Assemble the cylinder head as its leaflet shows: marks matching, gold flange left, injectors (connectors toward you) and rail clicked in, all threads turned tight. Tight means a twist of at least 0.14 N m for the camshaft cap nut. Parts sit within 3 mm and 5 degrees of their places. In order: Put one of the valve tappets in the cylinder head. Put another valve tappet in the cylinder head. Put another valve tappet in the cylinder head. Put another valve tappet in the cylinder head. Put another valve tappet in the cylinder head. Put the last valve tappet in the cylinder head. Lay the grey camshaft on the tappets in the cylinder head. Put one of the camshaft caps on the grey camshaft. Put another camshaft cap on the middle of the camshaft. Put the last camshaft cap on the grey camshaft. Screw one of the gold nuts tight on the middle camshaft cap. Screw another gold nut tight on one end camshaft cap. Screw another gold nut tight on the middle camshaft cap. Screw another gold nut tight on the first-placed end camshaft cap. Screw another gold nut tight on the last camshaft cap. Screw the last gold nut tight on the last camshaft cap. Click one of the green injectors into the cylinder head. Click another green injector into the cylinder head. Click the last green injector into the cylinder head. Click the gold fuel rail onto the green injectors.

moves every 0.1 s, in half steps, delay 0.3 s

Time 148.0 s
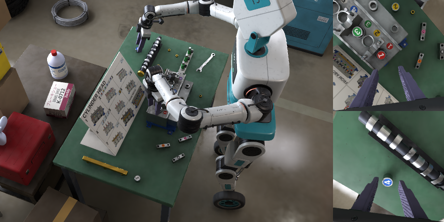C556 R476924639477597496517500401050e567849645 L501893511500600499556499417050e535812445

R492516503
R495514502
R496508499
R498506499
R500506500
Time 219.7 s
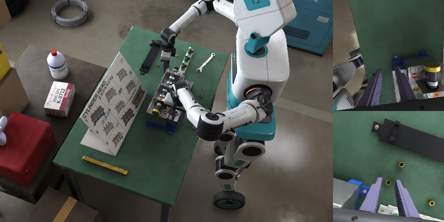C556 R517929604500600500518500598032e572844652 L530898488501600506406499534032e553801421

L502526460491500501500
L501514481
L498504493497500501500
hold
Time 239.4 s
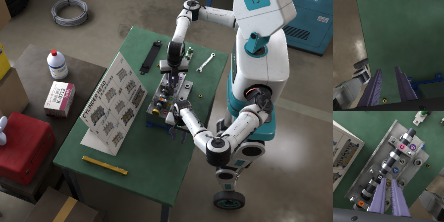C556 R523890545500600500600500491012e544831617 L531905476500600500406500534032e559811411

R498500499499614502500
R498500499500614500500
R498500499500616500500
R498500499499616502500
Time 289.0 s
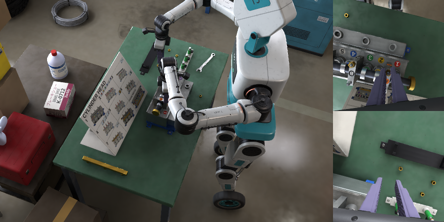C556 R508905601501600500522500598032e566835649 L515891523500600500480500402012e532822450

hold
L500500500500502500512
hold
hold
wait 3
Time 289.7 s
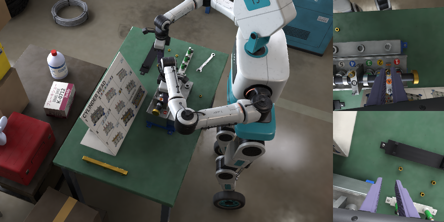C556 R508905601501600500522500598032e566835649 L515891523500600500475500403012e532822450

R499508504 L500494500
R498520512500502500500 L500484500
R495540526500504500500 L503478499
R489566541500506500500 L508480497500496500500
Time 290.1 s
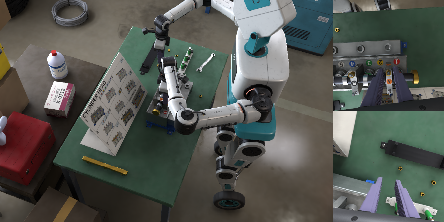C556 R508905601501600500521500598032e566835649 L516891523500600500475500403024e532822450

R487580544500508500500 L521492491500490500500
R490578539502508501500 L539510481500484500500
R495562526501504503500 L563530470500482500508
R498542512 L581544460500484500500
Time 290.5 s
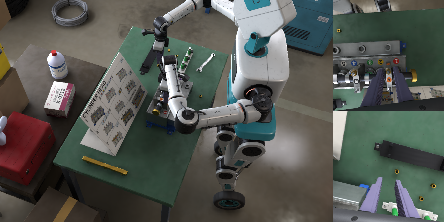C556 R507916608501600500525500597032e568840650 L517887523500600501477500403024e533820448

R499524504 L589550457500486500500e518522451
L588552459501488498500e518520458
L578548463499492497500
L563538470498496499500
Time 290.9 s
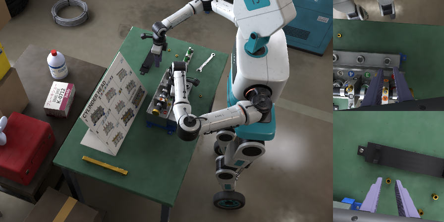C556 R506928612500600500527500596032e569844649 L531894516499600501489501401030e536824439

L545528478
L529518485501498498500
L516510491
hold
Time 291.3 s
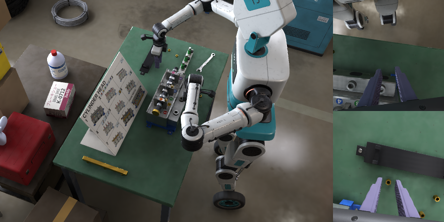C556 R505929612500600500527500596032e569844649 L547903508499600501494500400032e539829434

hold
hold
R501508498500498500500
R501514498
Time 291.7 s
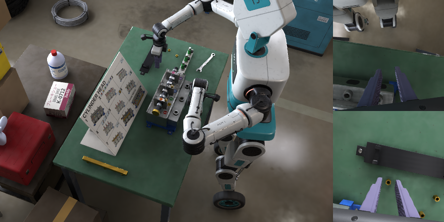C556 R505929612500600500528500596032e569844649 L550905507500600501495501400032e540830432

R503512499501498498500
R500508500
R500506500
R500506500
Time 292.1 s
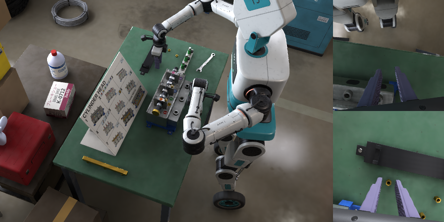C556 R505930612500600500527500596032e568845649 L550905507500600501495501400032e540830432

hold
hold
R500500500499500502468
hold
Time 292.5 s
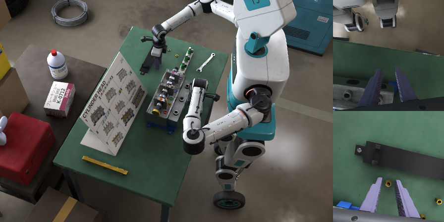C556 R505932612501600500526499597032e568845648 L550905507500600501495501400032e540830432

hold
hold
hold
hold
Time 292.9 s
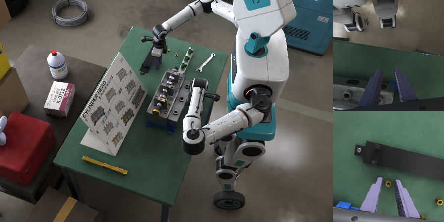C556 R505932612500600500526500597032e568845649 L550905507500600501495501400032e540830432

hold
hold
R501486498
R501470496
R503452482500498500500
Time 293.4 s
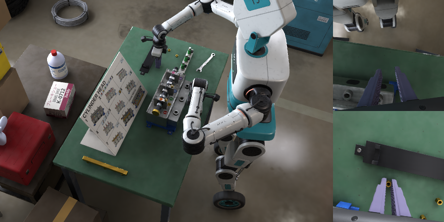C556 R505932612500600500526500597012e568845649 L550905507500600501495501400032e540830432

R504438461501496498500
R504428433501492498500
R507424413501488498500
R509426403498482499500
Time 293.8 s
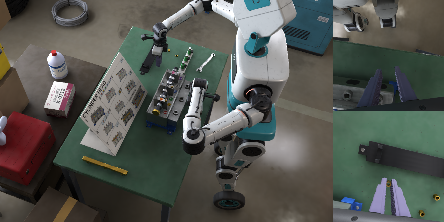C556 R506924609500600500525500597012e568842649 L550905507500600501495501400032e540830432

R508428400498476499500
R508432400501470498500e452466452
R508434400500466500500e452466446
R509438403500462500500
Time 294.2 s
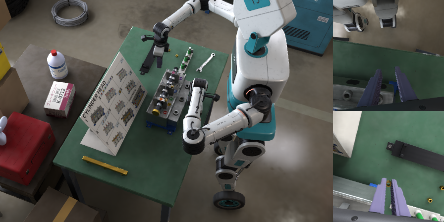C556 R507908590500600500514500599012e560837642 L550905507500600501495501400032e540830432

R510440405498456499500
R508446411498450499500
R507450415500446500500
R505462429500448500500
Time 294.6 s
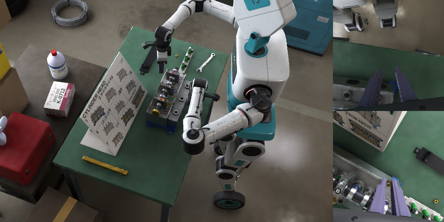C556 R510892566500600500482500598012e550830629 L550905507500600501495501400032e540829432

R503476448500452500500
R501492468498462499500
R502504484497474501500
R501514492497486501500
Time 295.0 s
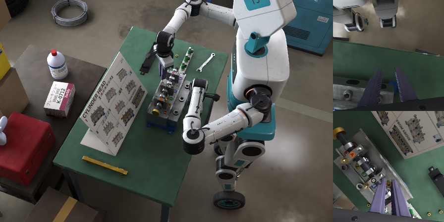C556 R511884552500600501450499586012e544826617 L550905507500600501495501400032e540829432

R501518498
R499512502
R499506502
hold
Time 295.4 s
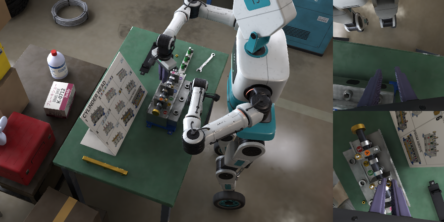C556 R511885549500600500436500577012e543827616 L550905507500600501495501400032e540829432

R500500500502500501500
hold
hold
R502504501
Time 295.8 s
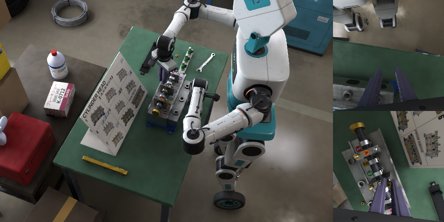C556 R511886549500600500436500577012e543827616 L550905507500600501495501400032e540829432

R502508501
R500514500501500498500
R500518500
R500516500
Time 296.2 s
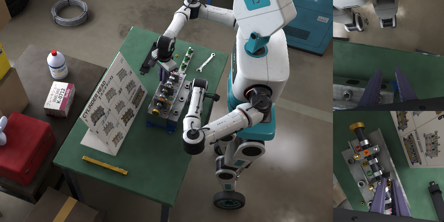C556 R511887549500600500436499577012e543827616 L550905507500600501495501400032e540829432

R500510500
hold
hold
R500504500500548500500
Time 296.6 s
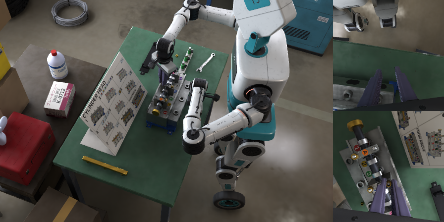C556 R511890549500600501436500577012e543829616 L550905507500600501495501400032e540829432

R500504500500596500500
R500504500500614500500
R500504500500616500500
R500504500500618500500
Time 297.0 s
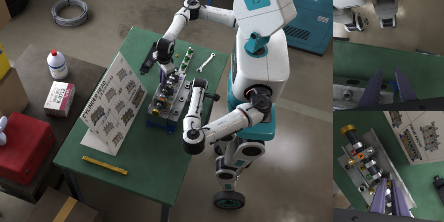C556 R511890549500600501466500594012e543829616 L550905507500600501495501400032e540829432

R500504500500618500500
R500504500500616500500
R500504500500616500500
R500504500500616500500
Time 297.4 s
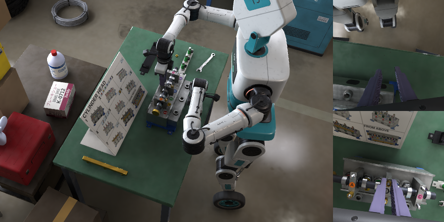C556 R511890549501600500559500581012e543830616 L550905507500600501495501400032e540829432

R500504500500618500500
R500504500500618500500
R500504500500616500500
R500502500500616500500
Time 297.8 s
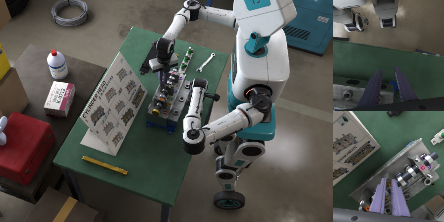C556 R511890549501600500598499517012e544831616 L550905507500600501495501400032e540829432

R500500500500616500500
R500500500500616500500
R501500498500616500500
R501500498500616500500
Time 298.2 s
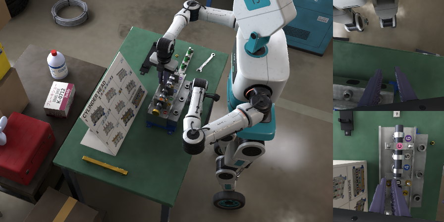C556 R511890549500600499569499428012e544832616 L550905507500600501495501400032e540829432

R501500498500616500500
R500500500500616500500
R500500500500614500500
R500500500500614500500
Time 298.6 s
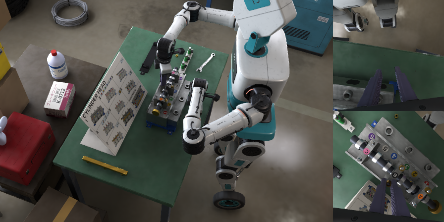C556 R511890549499600499500499400012e544833616 L550905507500600501495501400032e540829432

R500500500501616498500
R500500500501616498500
R500500500500608500500
R500500500500566500500
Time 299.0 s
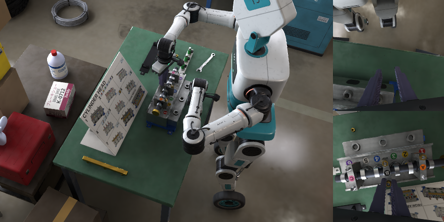C556 R511890549499600500423499436012e544834616 L550905507500600501495501400032e540829432

R500500500501524498500
hold
R500500500500500500500
hold
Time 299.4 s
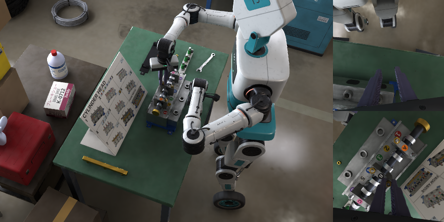C556 R511890549500600500402500482012e544835615 L550905507500600501495501400032e540829432

hold
R500500500500500500510
R500500500500500500509
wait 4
R500500500500492500500
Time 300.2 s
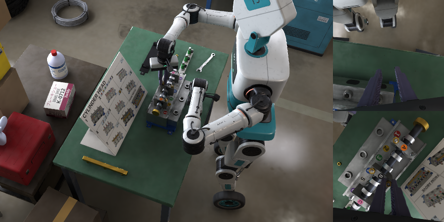C556 R511890549500600500402500482021e544835615 L550905507500600501495501400032e540829432

R500500500500452500500
R500500500500408500500
R500500500500388500500
R500500500500386500500
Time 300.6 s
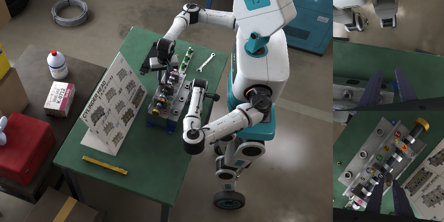C556 R511890549500600500403500475021e544834615 L550905507500600501495501400032e540829432

R500500500500384500500
R500500500500384500500
R500500500500384500500
R500500500498384499500
